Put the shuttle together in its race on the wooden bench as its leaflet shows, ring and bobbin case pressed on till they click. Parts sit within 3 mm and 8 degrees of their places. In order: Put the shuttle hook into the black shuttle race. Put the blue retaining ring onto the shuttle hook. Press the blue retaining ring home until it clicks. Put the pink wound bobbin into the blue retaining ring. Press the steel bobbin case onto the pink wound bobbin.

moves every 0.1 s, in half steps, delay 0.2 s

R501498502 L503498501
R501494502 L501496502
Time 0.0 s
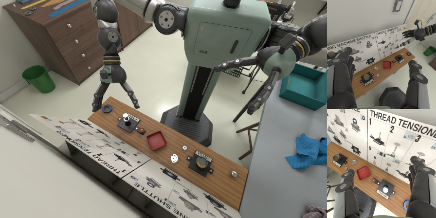C556 R460620332506573431400503495126t500425645i523574647m500574647r477574647e431560452 L553578320420550466459496591126t500576645i523426647m500426647r477426647e675571326

R503486501e499490498 L502488504e500490500
R502476504e499478498 L502476504e500478500
R502466504e497468499 L503464503e500468500
R502456504e498462496 L503456503e499460498
R503446501e499456498 L503448501e497454499
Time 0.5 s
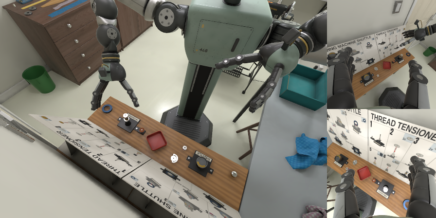C556 R460617332506573432400503495126t500425645i523574647m500574647r477574647e432557452 L553574320420550466459496591126t500576645i523426647m500426647r477426647e675568327

R503450501e499458498 L501452502e497456499
R501458502e499462498 L501458502e499460498
R501460502e499462498 L502460504e499462498
R501460502e499462498 L503460503e500464500
R502462504e499464498 L503462503e500466500
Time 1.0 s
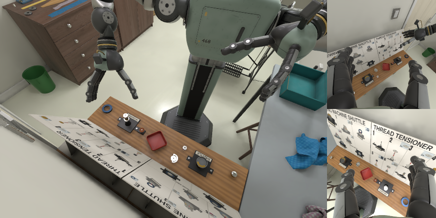C556 R461604332506573431400503495126t500425645i523574647m500574647r477574647e432546452 L553562320420550466459496591126t500576645i523426647m500426647r477426647e674556326

R502462504e497466499 L503464501e500466500
R502460504e497464497 L501460502e499462498
R501458502e498460496 L502458504e500460500
R501460502e498460496 L503460503e500462500
R503456503e499460498 L503456503e500460500
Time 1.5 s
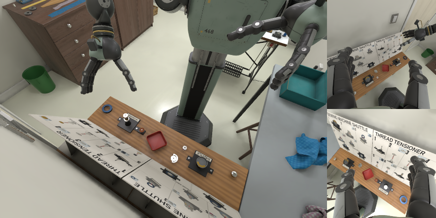C556 R460593332506573431400503495126t500425645i523574647m500574647r477574647e432533452 L553550320420550466459496591126t500576645i523426647m500426647r477426647e674544326

R503458503e499462498 L503460501e500462500
R502458504e499462498 L501460502e499462498
R501458502e498462496 L502460504e499462498
R501458502e498462496 L502458504e500462500
R501462502e498464496 L503460501e500464500
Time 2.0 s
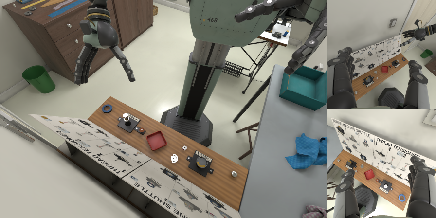C556 R461583332506573431400503495126t500425645i523574647m500574647r477574647e432524452 L553541320420550466459496591126t500576645i523426647m500426647r477426647e674535326

R502462504e498464496 L503462501e500464500
R503470503e497466497 L503470503e502468499
R503478503e496474495 L503480503e503476501
Re497490497
L501496502
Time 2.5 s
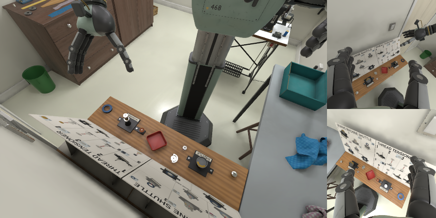C556 R460573332506573431400503495126t500425645i523574647m500574647r477574647e431513452 L553531320420550466459496591126t500576645i523426647m500426647r477426647e675524326

hold
R501496502
hold
B499501500
B494508504
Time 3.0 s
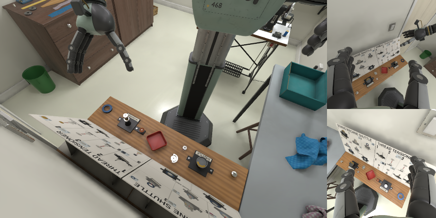C556 R460573332506573431400503495126t500425645i523574647m500574647r477574647e431513452 L553531320420550466459496591126t500576645i523426647m500426647r477426647e675524326

B485519511
B477531516
B472537519
B471538520
B476531517
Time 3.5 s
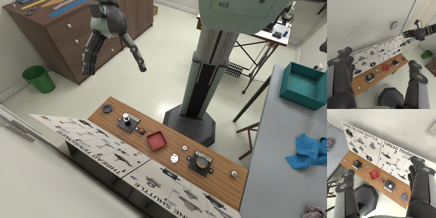C556 R477573333509573432401504490126t500425645i523574647m500574647r477574647e444512452 L570531325422550462455496589126t500576645i523426647m500426647r477426647e693524337

B486518510
hold
hold
L480502494
hold
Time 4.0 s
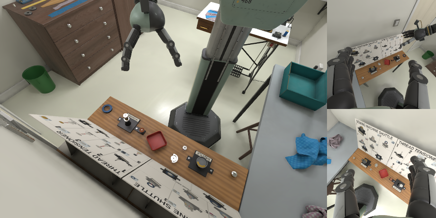C556 R493572335511573432401503487126t500425645i523574647m500574647r477574647e454513452 L586531330423549460452496588126t500576645i523426647m500426647r477426647e705523345

hold
hold
hold
hold
hold
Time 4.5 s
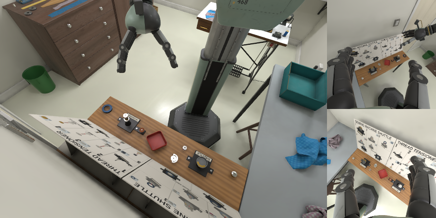C556 R492573335511572432401503487126t500425645i523574647m500574647r477574647e453512452 L586531330423549460452496587126t500576645i523426647m500426647r477426647e706524346

hold
Ri500502499r500502499
Ri500509496r500509496
Ri500514493r500514493
Ri500522487r500522487
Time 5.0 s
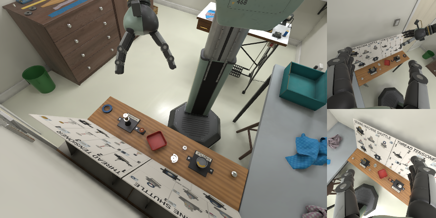C556 R491573334511573432401504487126t500425645i523575646m500574647r477575646e453513452 L584531329423550460452496588126t500576645i523426647m500426647r477426647e705524345

hold
Ri500513491r500513491
Ri500508493r500508493
hold
hold
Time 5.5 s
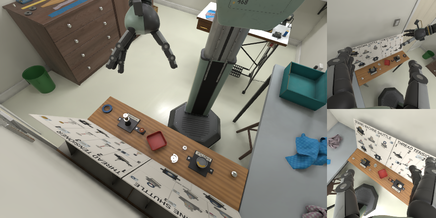C556 R491573334511573432401503487126t500424645i523599633m500574647r477599633e453513452 L585531329423550460452496588126t500576645i523426647m500426647r477426647e705523345

Ri500502499r500502499
R503498503499502498500i500501500r500501500
R502498499500504496500
R503498497499506494500
R504498494498510490500
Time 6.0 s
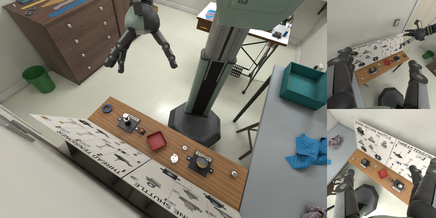C556 R491573334511572432401504488126t500424645i523603629m500574647r477603629e453513452 L585531330423550460452496588126t500576645i523426647m500426647r477426647e705523345

R506498493498512486500
R507498490499514483500
R507498486499518478500
R506498484499522474500
R508500483498524472500
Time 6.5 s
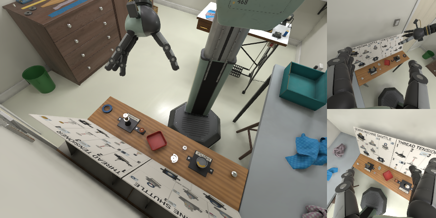C556 R492573331513570430401517499126t500424645i523603629m500574647r477603629e452515450 L585531330423550460452496588126t500576645i523426647m500426647r477426647e705523345

R509500481499526470500
R508498479499528465500
R507498477499532461500
R509500476500534458500
R509500476500534456500
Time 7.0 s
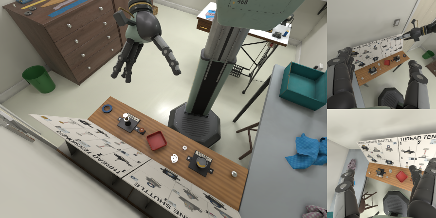C556 R494573325516565426414546522126t500424645i523603629m500574647r477603629e449522446 L585531329423550460452496588126t500576645i523426647m500426647r477426647e705523345

R506498475500536452500
R505500473502538446500
R507502472503540444500
R507502472502542442500
R504504471503542439500
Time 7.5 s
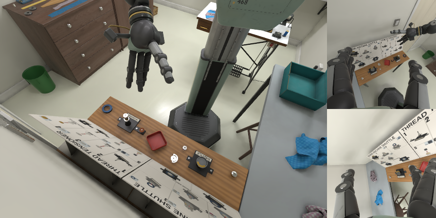C556 R496573316519557420461579548126t500424645i523603629m500574647r477603629e447536440 L585531330423550460452496588126t500576645i523426647m500426647r477426647e705523345

R503506472505544434500e501554478
R501506473505544434500e502558477
R501508473506544431500e503560479
R501510473506544427500e505560482
R497512475507544424500e509564482
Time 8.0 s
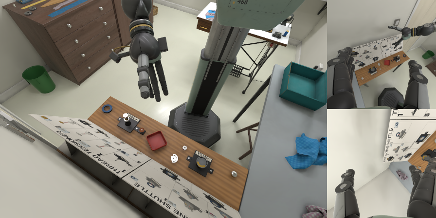C556 R496575309519550415526581553126t500424645i523603629m500574647r477603629e446546436 L585531329423550460452496588126t500576645i523426647m500426647r477426647e705523345

R496512478507546424500
R496516478509546423500
R496520478508546421500
R494522478508546421500e521566484
R493524481508546421500e524566485
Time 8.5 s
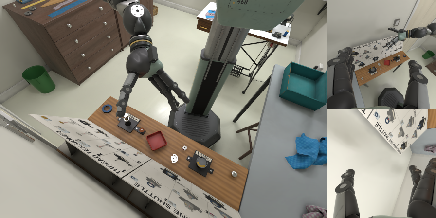C556 R494579300516543411592526528126t500424645i523603629m500574647r477603629e450565431 L585531329423550460452496588126t500576645i523426647m500426647r477426647e705523345

R492528484510546421500e525564486
R491530486509546419500e527560487
R492532488508544421500e529556491
R492536488508544421500e530556493
R493538490508544421500e532554492
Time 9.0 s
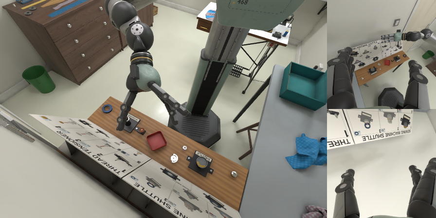C556 R491587296510541409591459491126t500424645i523603629m500574647r477603629e455578429 L585531329423550460452496588126t500576645i523426647m500426647r477426647e705523345

R492540493507544424500e534552493
R493540494508544426500e535550495
R495542498507542429500e535546495
R496542500507542430500e536544497
R496542502506542433500e536542497
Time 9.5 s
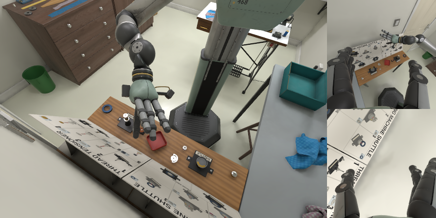C556 R489598293503543410531414460126t500424645i523603629m500574647r477603629e463592427 L585531329423550460452496588126t500576645i523426647m500426647r477426647e705523345

R499544503506540436500e537538498
R500544504505538440500e535536499
R500542504506538442500e534532497
R501540506506536446500e532530498
R503538507506534451500e532528498
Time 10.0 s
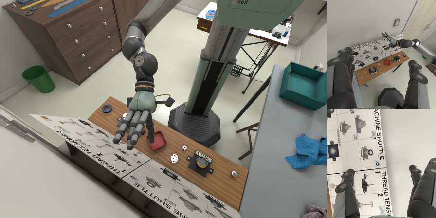C556 R487612293497549413455421458126t500424645i523603629m500574647r477603629e475605428 L585531329423550460452496588126t500576645i523426647m500426647r477426647e705523345

R503536507504532456500e530524499
R503534507503530459500e529522500
R504532509504528461500e526520499
R504530509504526465500e523516498 L502498504
R503526507504522470500e522514499
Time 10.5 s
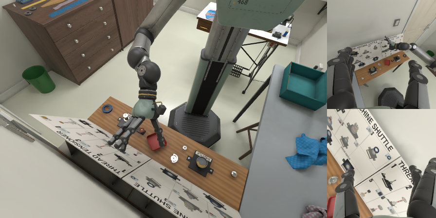C556 R488621294494554416419448473126t500424645i523603629m500574647r477603629e481610428 L585531329423550460452496588126t500576645i523426647m500426647r477426647e705523345

R503522507503520474500e519512498
R503518507503516479500e515510500
R505516506501512484500e513508499
R503512505501510488500e511506499
R503506505500508491500e507504497
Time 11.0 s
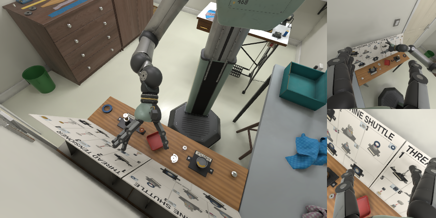C556 R489628296493558419405471488126t500424645i523603629m500574647r477603629e487614429 L585531330423550460452496588126t500576645i523426647m500426647r477426647e705523345

R502502504
R501500502501502497500
R501498502
hold
hold
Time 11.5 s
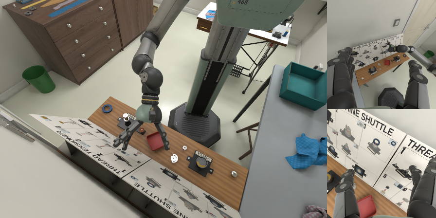C556 R489630296492559419403477493126t500424645i523603629m500574647r477603629e488615429 L585531330423550460452496588126t500576645i523426647m500426647r477426647e705523345

hold
hold
R502496504
R503496505
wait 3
R519520507508500498500t500503500m500497500
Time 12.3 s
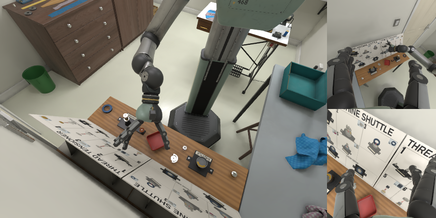C556 R489630297492559420403477493126t500424645i523603629m500574647r477603629e488615429 L585531330423550460452496588126t500576645i523426647m500426647r477426647e705523345

R537546514517502494500t500507500m500494500
R550562519523504492500t500509500m500491500
R558570520527506492500t500510500m500490500
R560574521529506491500t500510500m500490500
R560572521529504491500t500508500m500489500
R558574521529504491500t500506499m500489499e543514469
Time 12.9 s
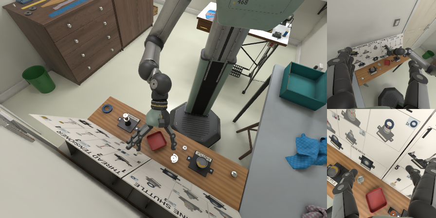C556 R499643300494571430402484492113t500434645i523603629m500564647r477603629e494618426 L585531330423550460452496588126t500576645i523426647m500426647r477426647e705523345

R558574521526504490500t500506499m500489499
R556570520526504490500t500506500m500489500
R550562519524504491500t500507500m500489500
R539548513519502493500t500508500m500489501
R527534510514502496500t500509500m500489500
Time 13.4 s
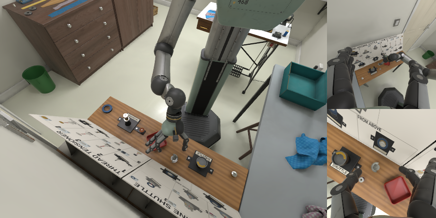C556 R515664306499587451400495494086t500444645i523603629m500548646r477603629e507622419 L585531330423550460452496588126t500576645i523426647m500426647r477426647e705523345

R512518508t500509500m500488500
Rt500509500m500488500
Rt500509500m500489500
R499498503t500509500m500495500
Rt500509500m500496500
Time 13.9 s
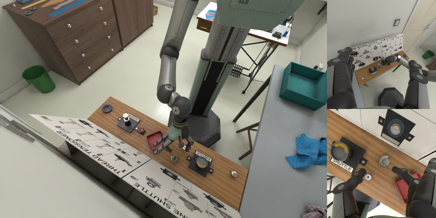C556 R521672308501592460400499495059t500455645i523603629m500531647r477603629e512623416 L585531329423550460452496588126t500576645i523426647m500426647r477426647e705523345

R501498502t500511500
Rt500512500m500498500
Rt500503499m500495499
Rt500513496i500498502m500479493r500498502
R500502500t500503500i500500499m500501500r500500499
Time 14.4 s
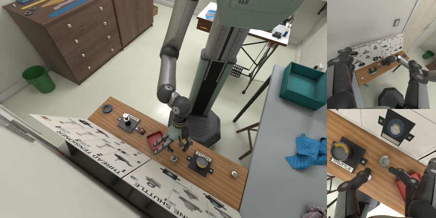C556 R521672308501592460400499495036t500470645i523603629m500523647r477603629e513623416 L585531329423550460452496588126t500576645i523426647m500426647r477426647e705523345

R497510495t500502500m500502501
R495516489502502499500t500500501m500511503
R495516489i500502498m500505501r500502498
R497516488500502500500i500502498r500502498
R496516491498502501500
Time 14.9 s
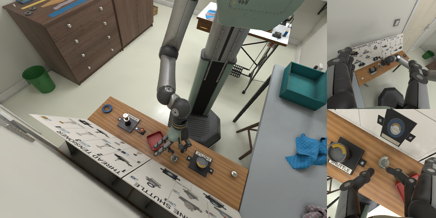C556 R521674306501592461400500495028t500474644i523599632m500520646r477599632e511623414 L585531330423550460452496588126t500576645i523426647m500426647r477426647e705523345

R497518493
R497518493500502500500i500502498r500502498e484494490
R497520495
R497522499
R501518502i500503498r500503498
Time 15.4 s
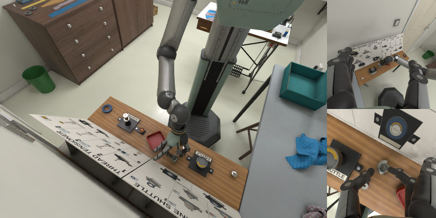C556 R520679303501592461400499497030t500475645i523597634m500522646r477597634e508621412 L585531330423550460452496588126t500576645i523426647m500426647r477426647e705523345

R501508502
Ri500504497r500504497
R499498503i500505496r500505496
hold
hold
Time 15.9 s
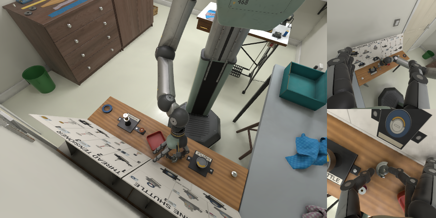C556 R520683303500592461400499497030t500475645i523599632m500522646r477599632e507621411 L585531330423550460452496588126t500576645i523426647m500426647r477426647e705523345

Rm500499500
Rt500504500m500496500
hold
Rt500504500m500496500
Rt500504500m500496500
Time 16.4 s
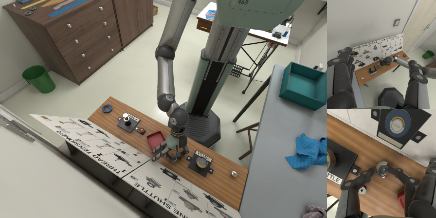C556 R520683303501592461400499497025t500477645i523603629m500520646r477603629e507621412 L585531329423550460452496588126t500576645i523426647m500426647r477426647e705523345

Rt500504500m500496500
Rt500504500m500496500
Rt500504500m500495500
Rt500499500m500499500
Rt500502499i500498501m500495498r500498501
R501498502t500503499i500495504m500494497r500495504
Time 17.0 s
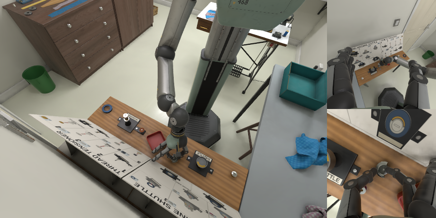C556 R520683303501592461400499497016t500482645i523603629m500515647r477603629e507621412 L585531329423550460452496588126t500576645i523426647m500426647r477426647e705523345

R501486502t500505499i500494505m500494498r500494505
R501474502i500494505r500494505
R504468500500488500500i500494505r500494505
R509468500500476500500i500493505r500493505
R514468498499468498500i500494504m500494498r500494504e504496476
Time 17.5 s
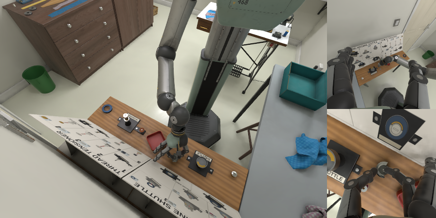C556 R521679303502592461400499494015t500482645i523595635m500514646r477595635e508621411 L585531329423550460452496588126t500576645i523426647m500426647r477426647e705523345

R521472497499464498500
R522476494500464500500i500496502r500497502
R524478495500464500500r500497502
R526478495500464500500
R527482496502464499500
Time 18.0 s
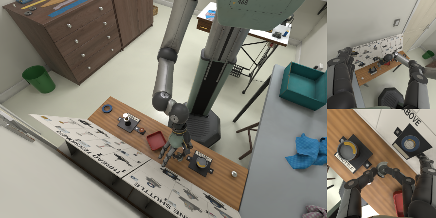C556 R525673301513592463406499466015t500482645i523588640m500514646r477589639e510620406 L585531329423550460452496588126t500576645i523426647m500426647r477426647e705523345

R528482494502464499500
R528482494500464500500
R528484494500464500500
R529484495500464500500e486472456
R529484495502464499500e477468455
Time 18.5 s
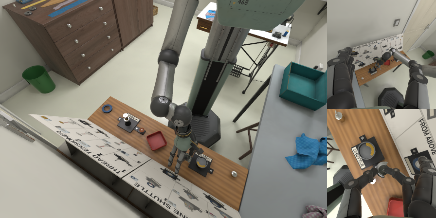C556 R533668300524592469423499436015t500482645i523587640m500514646r477587641e510617396 L585531329423550460452496588126t500576645i523426647m500426647r477426647e705523345

R528486494502464499500e476466454
R531488495501464497500e485466454
R531488495499464498500e483462455
R531490495500464500500e485458454
R528492494500466500500e490458454
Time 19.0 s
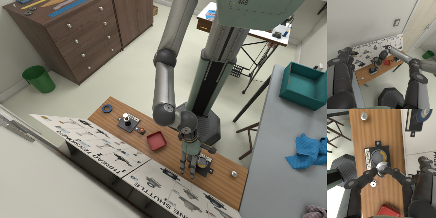C556 R542665298534592480448500414015t500482645i523587640m500514646r477587641e506609385 L585531329423550460452496588126t500576645i523426647m500426647r477426647e705523345

R522494496500472500500e495464460
R517498499500478500500e496470467
R511504499500488500500e497480479
R503512501499496498500e498490490
R502518504499498498500e497494495
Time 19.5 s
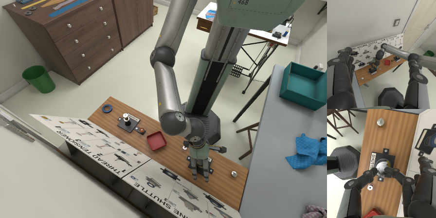C556 R549665296537592489473499404015t500482645i523587640m500514646r477587641e503599374 L585531329423550460452496588126t500576645i523426647m500426647r477426647e705523345

R500520504e497494495
hold
R499502503
hold
hold
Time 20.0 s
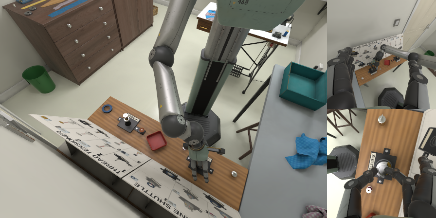C556 R549668296538592489474500403015t500482645i523587640m500514646r477587641e502598374 L585531329423550460452496588126t500576645i523426647m500426647r477426647e705523345

R501502502500502500500
R503506503
R503506503500502500500
R502506504500502500500
R502504504500502500500
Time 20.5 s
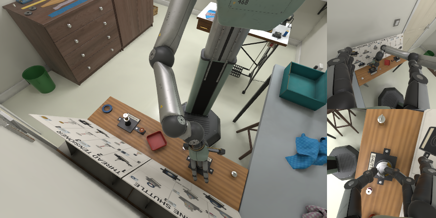C556 R550670296538592489473500404015t500482645i523587640m500514646r477587641e502599374 L585531329423550460452496588126t500576645i523426647m500426647r477426647e705523345

hold
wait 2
R499500503
R499502503
R499508503
R499510503t500503499m500496499
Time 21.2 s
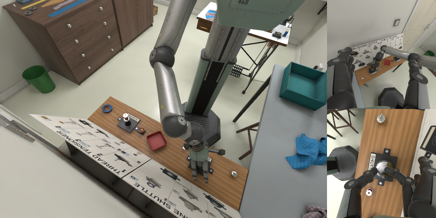C556 R550671296538592489472500404015t500482645i523587640m500514646r477587641e503599375 L585531329423550460452496588126t500576645i523426647m500426647r477426647e705523345

R499508503t500501500m500499500
R501502502t500499500m500501500
hold
Rt500499500m500501500
Rt500498500
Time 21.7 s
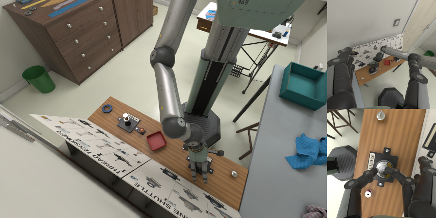C556 R550673296538592489472500404016t500482645i523587640m500515647r477587641e503600375 L585531329423550460452496588126t500576645i523426647m500426647r477426647e705523345

Rt500497500m500503500
Rt500496500m500504500
Ri500505497m500504500r500505497
Ri500510494r500510493
Ri500512492m500502500r500511492
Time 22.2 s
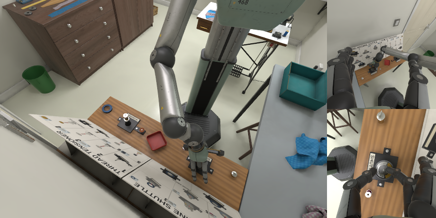C556 R550673296538592489472500404022t500479645i523587640m500518647r477587641e503600375 L585531329423550460452496588126t500576645i523426647m500426647r477426647e705523345

Ri500509493r500510492
Ri500505495
Ri500504496r500504496
Ri500504496
Ri500504496r500502499
